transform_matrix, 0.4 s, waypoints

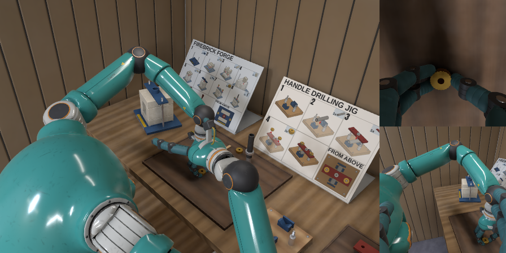R 301 -92 362, 1 99 -14, 100 -2 -1, 126, tips 0 -75 146, 12 74 147, -12 74 147. L 480 79 25, 0 0 -100, 100 1 0, 18, tips 0 18 145, 12 -17 146, -12 -18 146. Base. Camera -75 -728 895, 43 70 -57, 85 -53 0
right matrix: 0.015 1.000 0.015 0.301 0.143 -0.016 0.990 -0.092 0.990 -0.012 -0.143 0.362; gripper: 0.126; thumb: 0.000 -0.075 0.146; index: 0.012 0.074 0.147; middle: -0.012 0.074 0.147
left matrix: -0.008 1.000 0.004 0.480 1.000 0.008 -0.004 0.079 -0.004 0.004 -1.000 0.025; gripper: 0.018; thumb: 0.000 0.018 0.145; index: 0.012 -0.017 0.146; middle: -0.012 -0.018 0.146
base: 0.000 0.000 0.000

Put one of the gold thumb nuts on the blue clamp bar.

right matrix: 0.015 1.000 0.014 0.301 0.143 -0.016 0.990 -0.092 0.990 -0.012 -0.143 0.363
left matrix: -0.052 0.999 0.012 0.481 0.999 0.052 0.001 0.085 0.001 0.013 -1.000 0.048; gripper: 0.003; thumb: 0.000 0.003 0.139; index: 0.012 -0.006 0.142; middle: -0.012 -0.006 0.142
